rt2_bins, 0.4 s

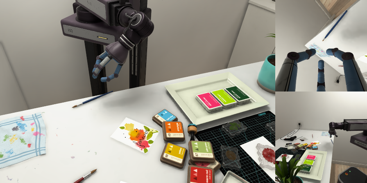R 409 272 985, 52 -48 -71, 54 82 -17, 34, tips 0 -25 146, 21 12 146, -21 12 146. Camera 961 681 1442, -72 -31 -62, -42 91 2

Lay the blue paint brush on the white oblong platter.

0 128 128 116 125 125 128 194 128 128 128 128 128 128 128 128 128
